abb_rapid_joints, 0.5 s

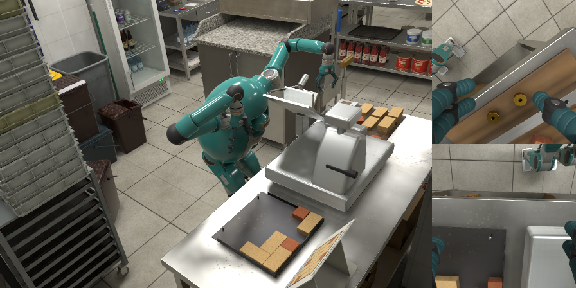R joints 134 118 -66 128 131 -115 -40, 270 -359 261, 0 0 -100, 0 100 0, 126, tips 0 -75 146, 12 74 147, -12 74 147. L joints 116 131 -82 120 -70 95 61, 308 484 148, 0 0 -100, 71 70 0, 62, tips 0 40 145, 12 -39 147, -12 -39 147. Torso joints 403. Base. Camera 1102 -1465 1190, -55 62 -56, 79 60 -12
T_ROB_R: MoveAbsJ [133.9,117.6,-65.9,128.1,131.0,-114.7,-40.2], vmax, fine, tool0;
T_ROB_R: g_MoveTo 126.1;
T_ROB_R: Set_thumb [0.0,-74.9,145.6];
T_ROB_R: Set_index [11.5,73.7,146.7];
T_ROB_R: Set_middle [-11.5,73.7,146.7];
T_ROB_L: MoveAbsJ [115.7,130.7,-82.3,120.1,-70.2,95.1,60.6], vmax, fine, tool0;
T_ROB_L: g_MoveTo 62.2;
T_ROB_L: Set_thumb [0.0,40.3,145.1];
T_ROB_L: Set_index [11.5,-38.9,146.5];
T_ROB_L: Set_middle [-11.5,-39.2,146.5];
Set_torso [403.4];
Set_base [0.0,0.0,0.0];

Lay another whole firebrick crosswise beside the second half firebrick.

T_ROB_R: MoveAbsJ [133.9,117.7,-65.9,128.0,130.9,-114.8,-40.4], vmax, fine, tool0;
T_ROB_R: Set_index [11.5,73.6,146.8];
T_ROB_L: MoveAbsJ [115.7,130.7,-82.3,120.3,-70.2,95.1,60.7], vmax, fine, tool0;
T_ROB_L: g_MoveTo 62.7;
T_ROB_L: Set_thumb [0.0,40.6,145.2];
T_ROB_L: Set_index [11.5,-39.3,146.5];
T_ROB_L: Set_middle [-11.5,-39.5,146.6];
Set_base [12.9,73.5,-15.9];
